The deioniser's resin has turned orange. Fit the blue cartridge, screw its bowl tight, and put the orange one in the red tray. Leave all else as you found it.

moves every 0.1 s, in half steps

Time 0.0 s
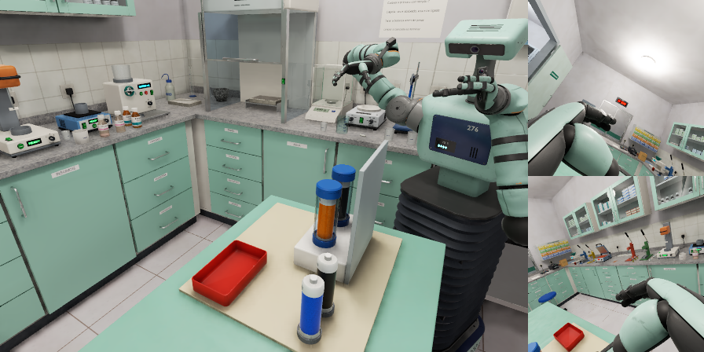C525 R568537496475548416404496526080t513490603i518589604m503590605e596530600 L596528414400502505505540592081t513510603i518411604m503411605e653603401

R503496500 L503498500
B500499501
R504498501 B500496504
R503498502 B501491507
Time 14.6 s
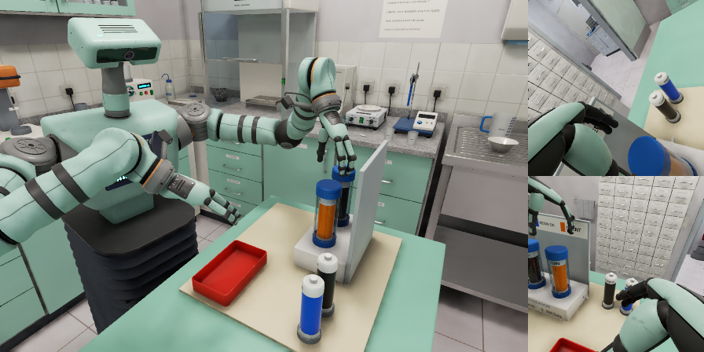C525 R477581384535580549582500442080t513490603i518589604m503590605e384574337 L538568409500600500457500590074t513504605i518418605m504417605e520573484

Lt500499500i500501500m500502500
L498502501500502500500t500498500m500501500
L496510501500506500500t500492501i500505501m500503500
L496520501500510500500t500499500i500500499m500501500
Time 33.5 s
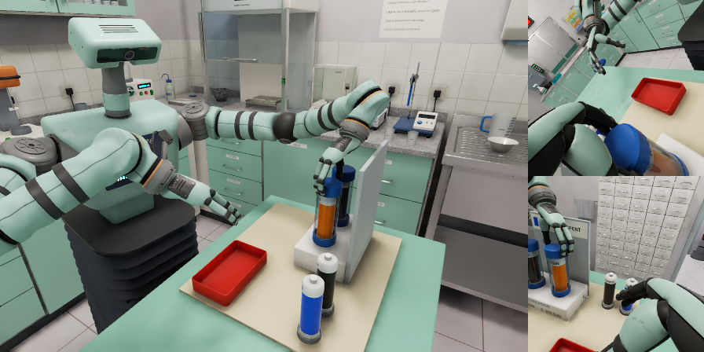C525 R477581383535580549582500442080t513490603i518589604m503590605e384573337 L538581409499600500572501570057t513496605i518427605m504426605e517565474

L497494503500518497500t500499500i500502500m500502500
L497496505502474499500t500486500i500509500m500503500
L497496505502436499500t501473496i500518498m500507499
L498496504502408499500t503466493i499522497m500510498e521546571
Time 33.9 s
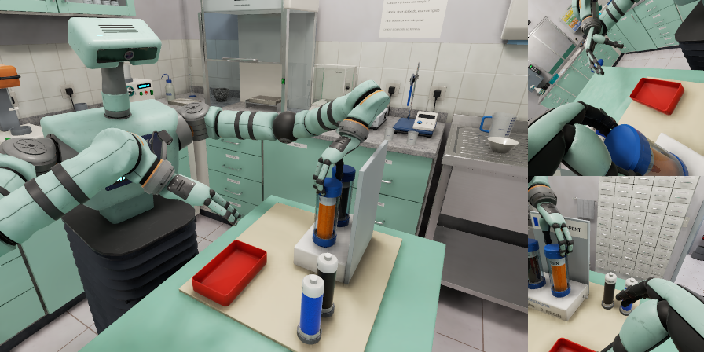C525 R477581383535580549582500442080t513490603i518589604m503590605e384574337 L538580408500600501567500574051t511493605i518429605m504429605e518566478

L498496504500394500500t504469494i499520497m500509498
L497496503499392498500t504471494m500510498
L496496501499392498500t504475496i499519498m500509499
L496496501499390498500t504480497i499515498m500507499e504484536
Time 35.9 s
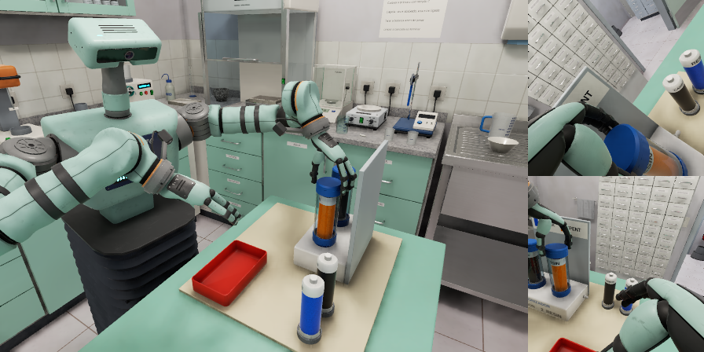C525 R477581383535580549582500442080t513490603i518589604m503590605e384574337 L538580409500600501425499567065t513499605i518422605m503421605e521564495

L498498501498608501500
L500498500500608500500e497538471
L499498498500610500500
L497498500500610500500t500499500i500502500m500501500
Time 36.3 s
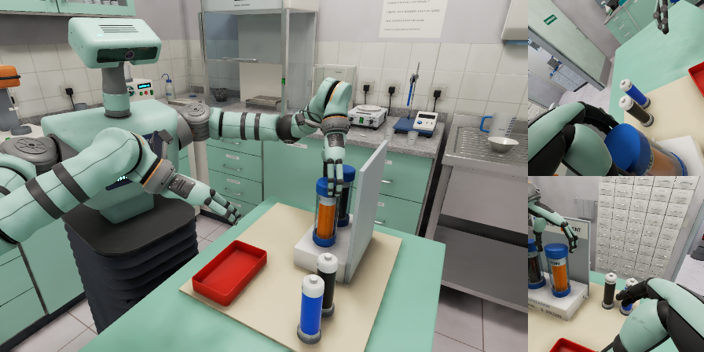C525 R477581384535580549582500442080t513490603i518589604m503590605e384574337 L538580409499600501499499600065t513499605i518422605m504421605e521572491

L496496501499608498500t500495500i500506500m500507500
L496496501499606498500m500505500
L496496501499586498500t500495500i500506500m500505500
L496496501500560497500t500496500i500501500m500505500
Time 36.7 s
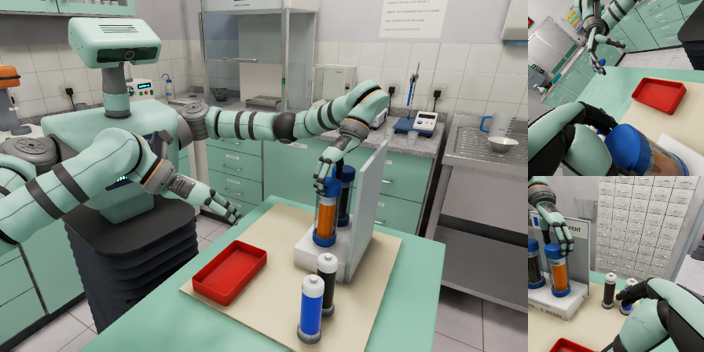C525 R477581383535580549582500442080t513490603i518589604m503590605e384573337 L538580408499600499576501565056t513495605i518427605m504427605e517565474

L497496503502518499500t500498500i500502500m500501500
L497496503502474499500t500486499i500510500m500504499
L498496504502436499500t501473496i499518498m500507498
L498496504500408500500t503467494i499521497m500510498
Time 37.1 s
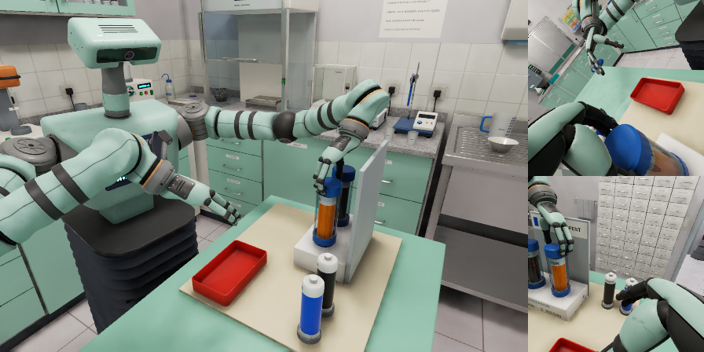C525 R477581383535580549582500442080t513490603i518589604m503590605e384574337 L538580408500600501573500569052t512494604i518429605m504429605e518566478

L498496504500394500500t504470495i499519498m500508499e518538577
L497496503499392498500t504472495i499519497m500510499
L496496501499392498500t504476496i499518498m500509499
L496496501500392500500t503479497i499515498m500508499
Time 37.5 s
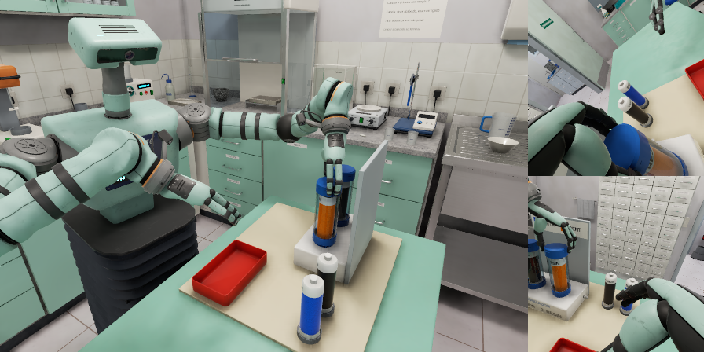C525 R477581384535580549582500442080t513490603i518589604m503590605e384574337 L538580409500600501492499600050t512492605i518429605m503430605e521570494

L496496501498392501500t503482498i499513499m500507499e502470514
L496496501497392500500t503485498i499512499m500506499
L496496501500392500500t503486499i500511499m501505499
L496496501500392500500
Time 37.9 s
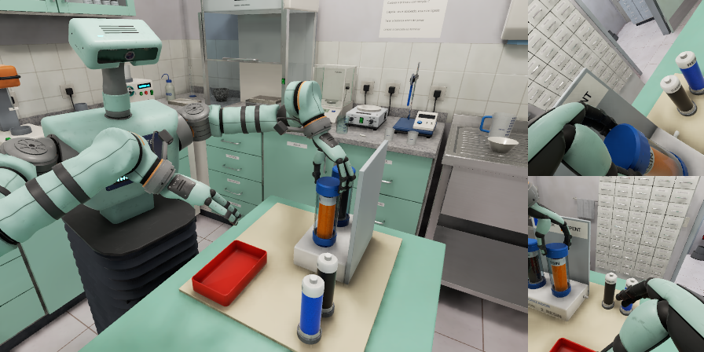C525 R477581384534580549582500442080t513490603i518589604m503590605e384574337 L538580409499600500429500570051t512493604i517429605m503430605e521561494

L496496501502392499500t503484499i500513499
L496496498502396499500t502485499i499512499
L497496500502414499500t501493500i499505500m500503500
L497494500500438497500t501500500i500499500m499500500
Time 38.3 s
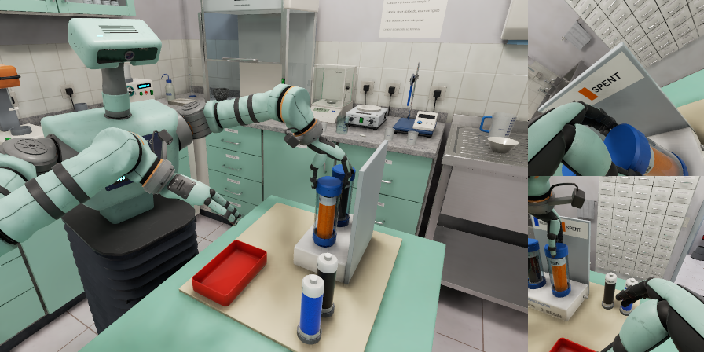C525 R477581383535580549582500442080t513490603i518589604m503590605e384574337 L538580409499600500400499493052t512493605i518429605m504429605e517547482

L497494500500478497500t501501500m500499500
L497496503500520500500t501502500i500498500m500498500
L497498503500558503500t501502500i500498500m501498500e521552532
L498498501500586500500t500504500i500497500m500496500
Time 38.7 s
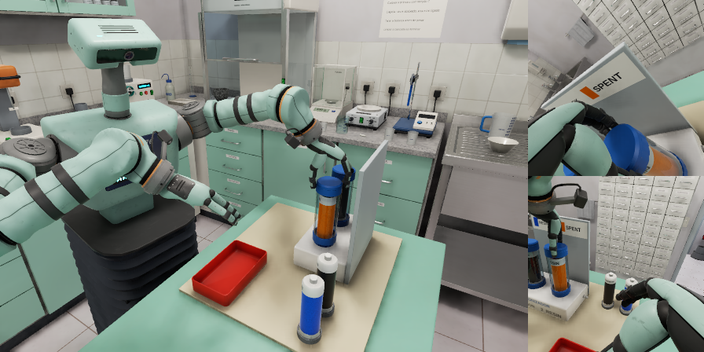C525 R477581383535580549582500442080t513490603i518589604m503590605e384574337 L538580408499600500400499503057t512495605i518425605m503426605e518549483

L500496503499602498500t500505500i500495500m500495500
L498496504500608500500i500497500
L500498503500608500500m500498500
L498498501500610500500
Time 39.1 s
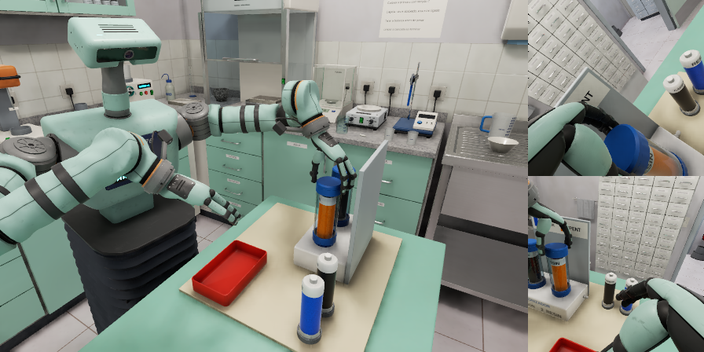C525 R477581383535580549582500442080t513490603i518589604m503590605e384574337 L538580409500600501433499574065t512500605i518422605m503422605e521564495

L498498501498610501500e500550497
L498498501498608501500
L498498501500608500500
L497498500500610500500t500499500i500501500m500501500
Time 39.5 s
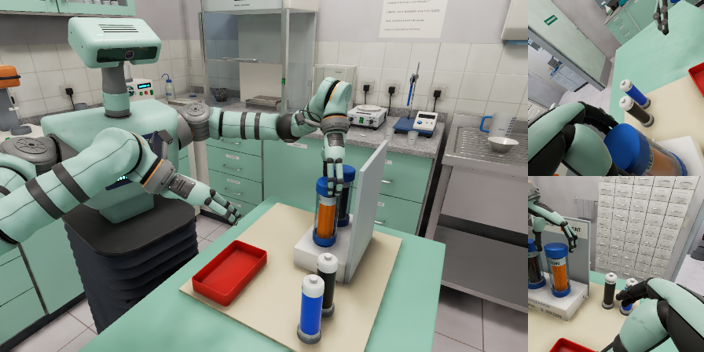C525 R477581384535580549582500442080t513490603i518589604m503590605e384574337 L538580409499600500510500600066t512500605i518422605m503422605e521571491

L497498500499608498500t500494500i500505500m500505500
L497496500499604498500t500490500i500505500
L496496501500588497500t500495500i500505500m500505500
L496496501500562497500t500496500i500505500m500505500
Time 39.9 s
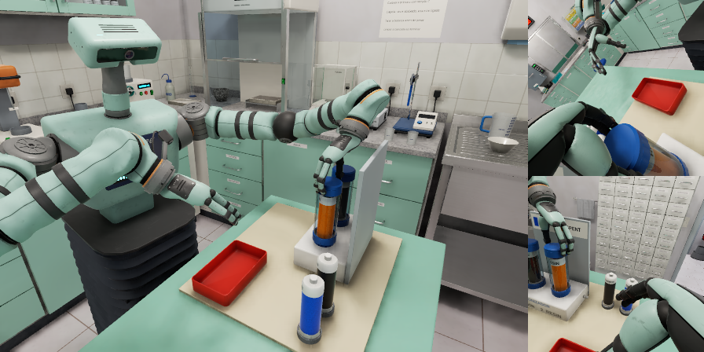C525 R477581383535580549582500442080t513490603i518589604m503590605e384573337 L538580409499600499576501565055t513494605i518426605m503427605e517564475

L496494501502534499500t500499500i500501500m500501500
L497496503502512499500t500485499i500509500m500504500
Lt500472496i499516499m500507499
Lt501466492i499521497m500510498
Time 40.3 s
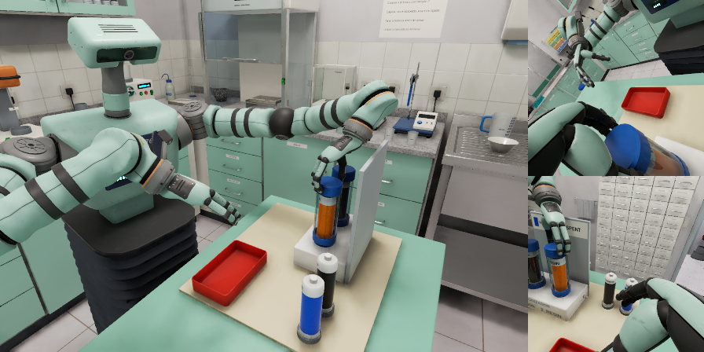C525 R477581383535580549582500442080t513490603i518589604m503590605e384573337 L538580409499600500585501552052t514493605i518428605m503429605e515561469

Lt500470494i499519498m501509498
L496496501502484499500t500472494m501510498
L496496501502460499500t500475495i499518498m501509498
L497496503500432500500t500478496i499515498m500507499
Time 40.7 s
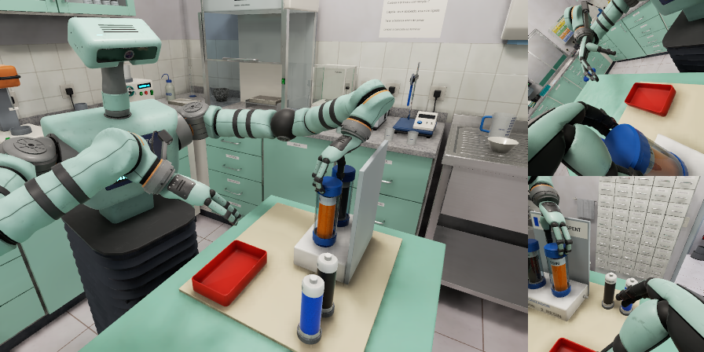C525 R477581383535580549582500442080t513490603i518589604m503590605e384574337 L538580409500600501577500564051t513492605i518429605m503429605e517563474

L497496503500408500500t500481498i499512499m500506500e522550573
L497496503499396498500t500484499i499510500m501504500
L498496501499394498500t501487499i499508500
L498496501500394500500t501488499
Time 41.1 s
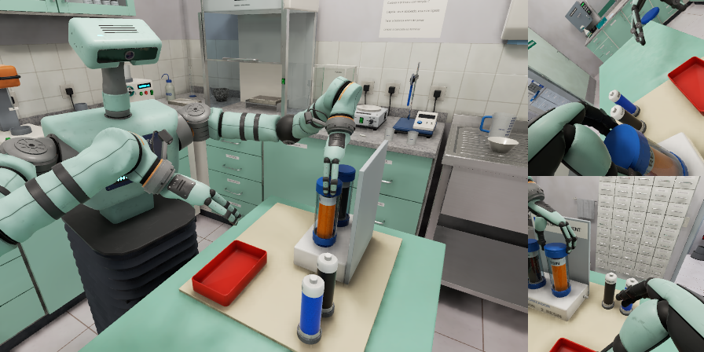C525 R477581384535580549582500442080t513490603i518589604m503590605e384574337 L538580409500600500512500599052t512493605i518428606m504429605e521571491

L498496501500394500500t502485498i499509499m500505499
L497496500500394500500t502478497i499514499m500508499
L497496503500394500500t502476496i499515498e498462488
L497496503500392500500t502477497
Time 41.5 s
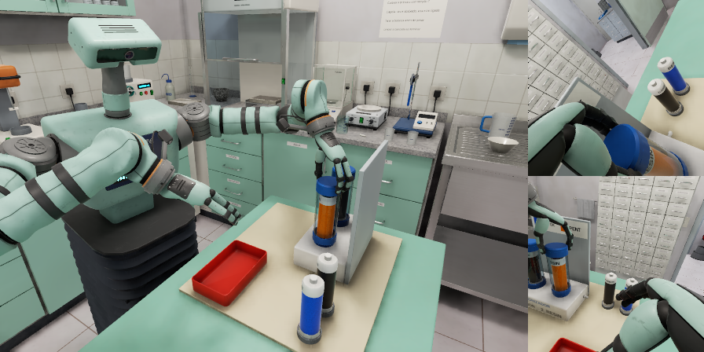C525 R477581383535580549582500442080t513490603i518589604m503590605e384574337 L538580409500600500436500577051t512492605i518428605m503429605e521564496

L497496500500392500500t502478497i499514499
L497496500500394500500t502480497i499513499m500507499
L498496501500396500500t502482498i499511499m500506499
L498496501500414500500t501492500i499505500m500503500
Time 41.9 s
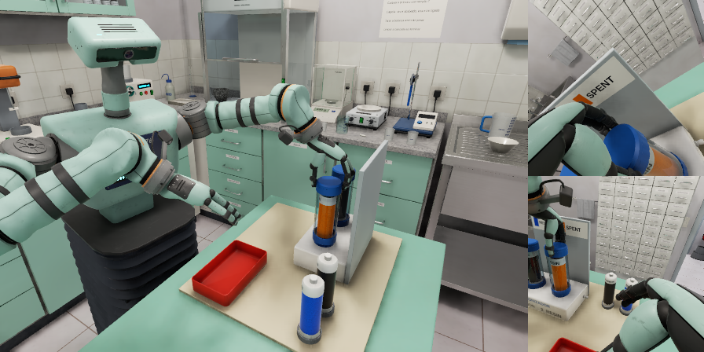C525 R477581383535580549582500442080t513490603i518589604m503590605e384573337 L538580409500600500401500516051t512492604i518428605m503429605e518550484

L498496501500438500500t499500500i500499500m501500500
L497496503500478500500t500501500m500499500
L497496503500518500500t501501500i500498500m500498500
L498496504498554501500t501502500i500498500m500498500
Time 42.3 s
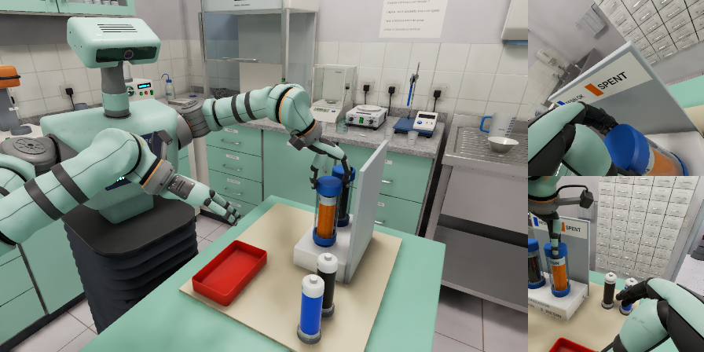C525 R477581383535580549582500442080t513490603i518589604m503590605e384573337 L538580408500600500401500484055t512494605i518426605m503427605e516546480

L498498504498580501500t500504500i500496500m500496500
L500498503500594500500t500506500i500495500m500495500e523574552
L498496501500598500500t500504500i500497500
L498498501500598500500
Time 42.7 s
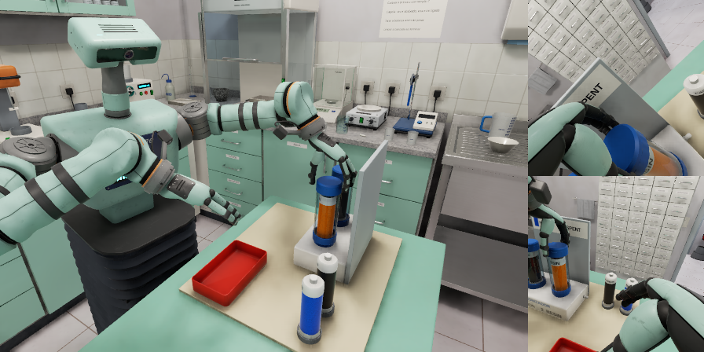C525 R477581384535580549582500442080t513490603i518589604m503590605e384574337 L538579409499600500415499552065t512499605i518422605m503422605e521559492

L498496501500600500500
L498496501500600500500
L498498501500600500500e499542490
L498498501500600500500
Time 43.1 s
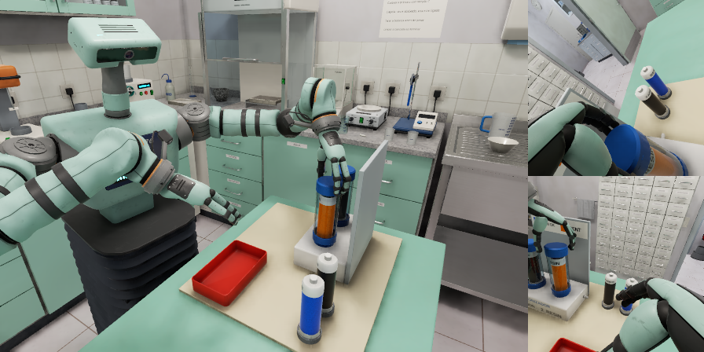C525 R477581384535580549582500442080t513490603i518589604m503590605e384574337 L538579409500600500475499597065t512500605i518422605m503421605e521569495

L498498501500600500500i499501500m500501500
L497498500500600500500t500494500i499507500m500507500
L496498501499598498500t500489500i500512500m500512500
L496496501499580498500t500489500i500511500m500511500
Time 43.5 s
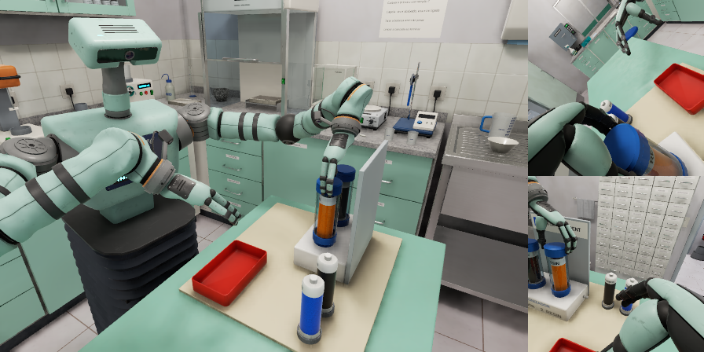C525 R477581383535580549582500442080t513490603i518589604m503590605e384574337 L538580409499600500548500588055t512495605i518427605m503427605e520569484

L496496501500556500500t501497500i500502500m501500500
L497496503502520499500t501485499i500509500m501502499
L498496504500484497500t502472495i500517498m501506498
L498496504500450500500t502467494i499519497m500509498
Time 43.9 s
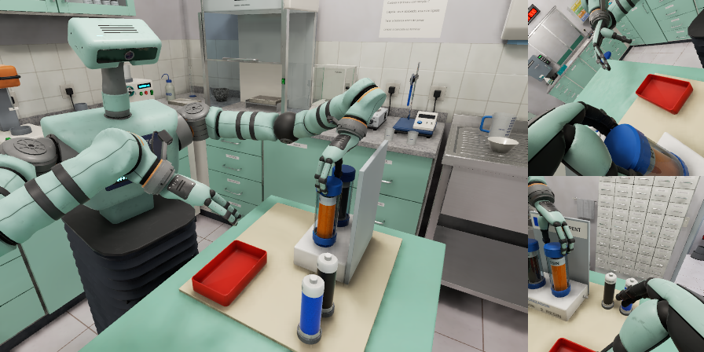C525 R477581383535580549582500442080t513490603i518589604m503590605e384574337 L538580409500600500563500577051t512493605i518429606m504429605e519567479

L497494503500426500500t503466492i499523496m500513498e510528549
L497494503500416500500i499524496
L497496503500410500500
L496496501500410500500t504467492
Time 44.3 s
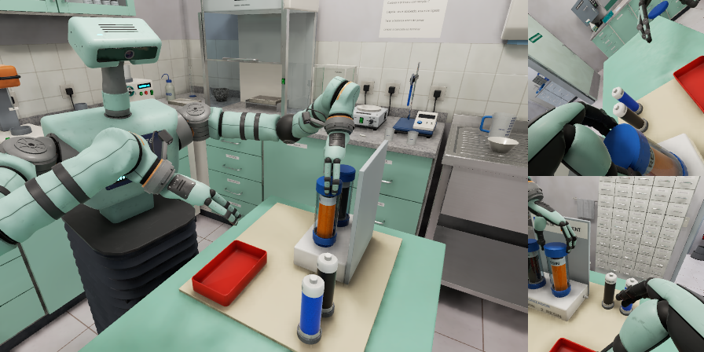C525 R477581383535580549582500442080t513490603i518589604m503590605e384573337 L538579409500600501507499600050t511492605i518429605m503430605e521570492

L496494501499410498500t504469493i499522496
L497494500500414500500t504470494i499521497m500511498
L497494500500422500500t503472494i499520497m500510498
L498492501500438500500t503473495i499519497
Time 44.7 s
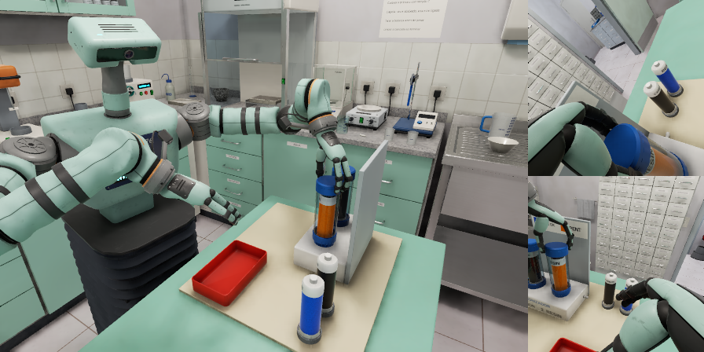C525 R477581384535580549582500442080t513490603i518589604m503590605e384573337 L538579409500600500451499587050t512492605i518429606m503430605e521564496

L498490501500456500500t503474495
L497492503500476500500i499518497m501509498
Lt502474495
hold
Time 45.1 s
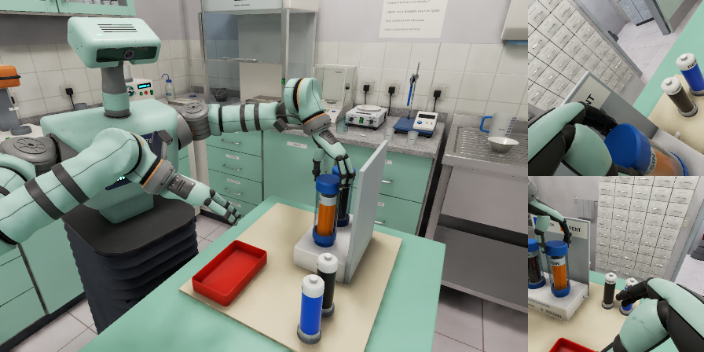C525 R477581383535580549582500442080t513490603i518589604m503590605e384573337 L538578409500600500429500570050t513493605i518430605m504430605e521561495

hold
L498492501
L497484500
L497470500
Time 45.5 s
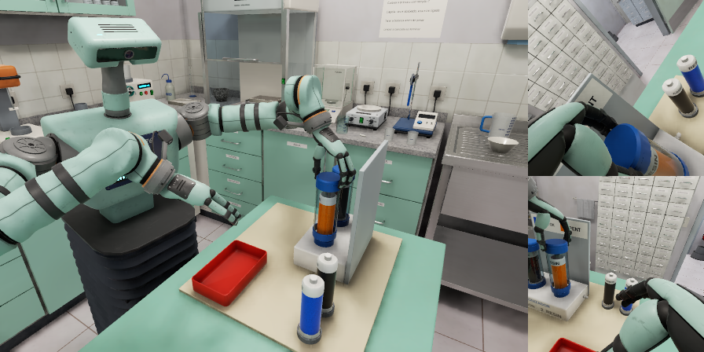C525 R477581383535580549582500442080t513490603i518589604m503590605e384573337 L538576409500600500429500570050t513493605i518430605m504430605e521560495

R498498501t500502501i500498501m500497500 L497456503
R510498505t500508501i500492501m500492500 L497438503e496476483
R525498508502500499500t500511501i500489501m500488500 L497424503e493468477
R546500514505500496500t500512500i500488500m500488500 L498414501
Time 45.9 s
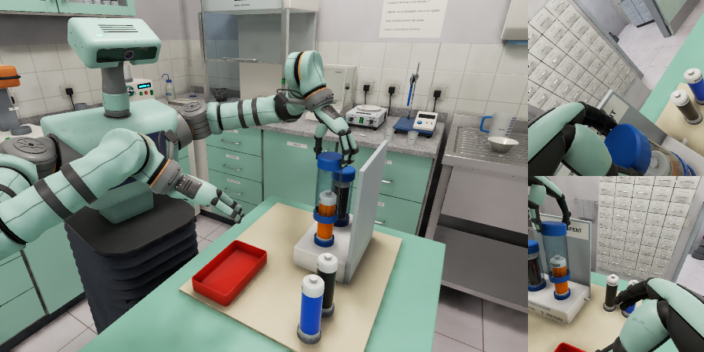C525 R480581384535580550582501442072t513497605i518581606m503582605e387574338 L538565409500600500429500570050t513493605i518430605m504430605e520554492

R564500520506500495500t500504500i500499500m500499500 L498410501
R582500523506502495500t500515500i500492500m500496500 L502416512
R594502525506502495500t500503500i500497500m500496500e582520538 L505424525
R600504528506502492500t500512500i500493500 L511438543499502498500t501473496
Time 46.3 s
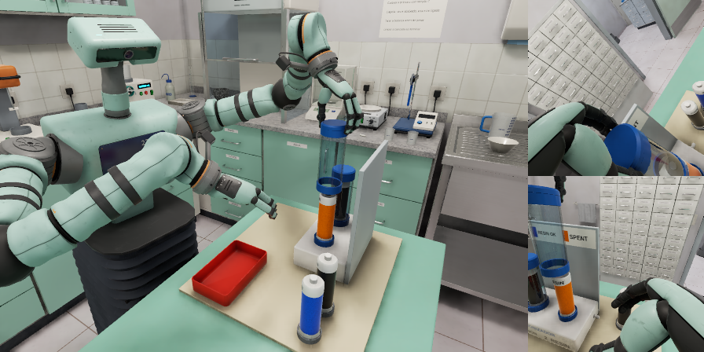C525 R501582389537575554582501442052t513508605i518573606m503575605e402577344 L539545412500600500429500571050t513493605i518430605m504430605e517544489

R602504531506502492500t500497500i500500499 L517452557499504498500
R598506532508502494500i500501500 L519466563
R591510530509502492500 L518478558500502500500t501472495
R577510526506502492500 L511488543t501470494i499519497
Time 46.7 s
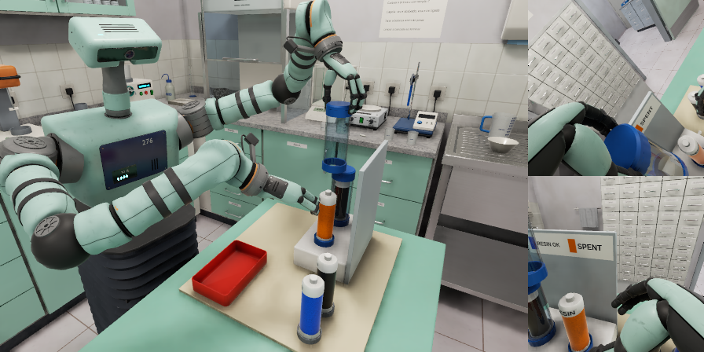C525 R522585396541570558581501442054t513507605i518573605m503573605e418579355 L544539425500600499431500572050t512493605i518430605m504430605e517541498

R561508522505502493500 L505492527t502469494i499520497m500510499
R539506515505502493500 L499494511t502469493m500510498
R521504509 L497496503
R508500504
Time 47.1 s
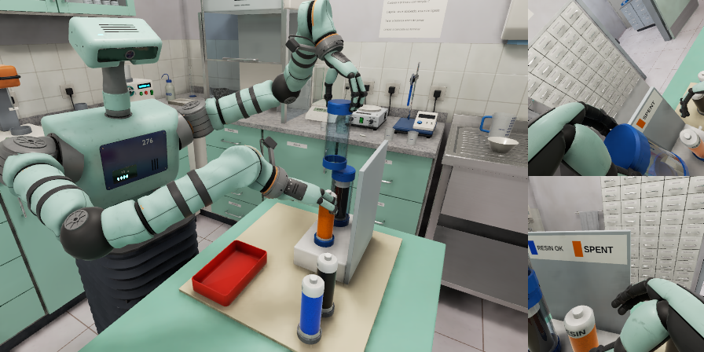C525 R531586399543568560581500441055t513506605i518573606m503573605e425580363 L545539427500600500431500572050t512492604i518430605m503430605e517541501

hold
L496496501500502500500t503471494i499520497
Lt503472495i499519497m501509498
Lt503473495i499518497
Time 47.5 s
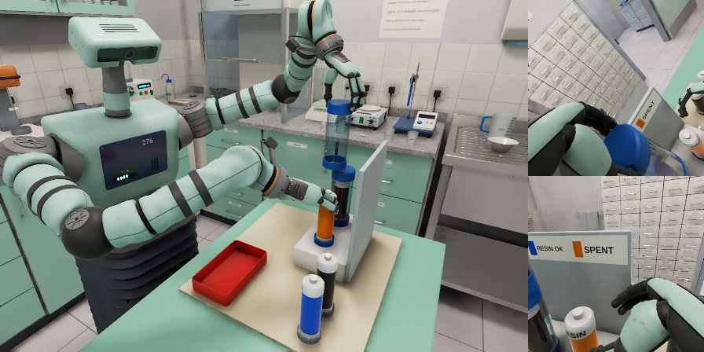C525 R531586399544567560581500441055t513506605i518573606m503573605e426580363 L545539428500600500431500573050t512493604i518430605m504430605e517541501

L496496498t502474496
Li499517498m500508499
R494494500 Lt502475496
R493492498
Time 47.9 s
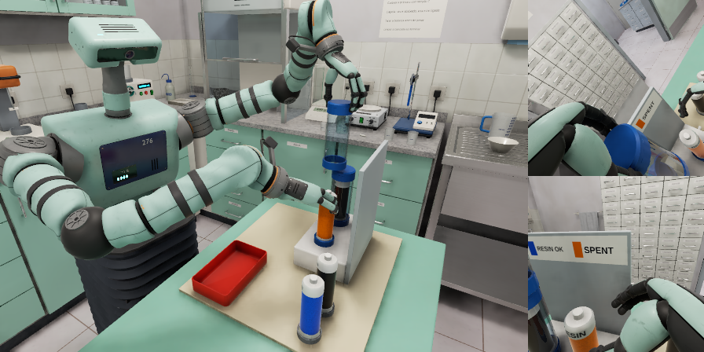C525 R531586399544567560581500441055t513506605i518573606m503573605e425580363 L545539427500600500431500573050t513493604i518430605m503430605e517541501

hold
R494496500 Lt502473495i499518497m501509498
hold
Lt502472495i499519497
R498498501
R500502506
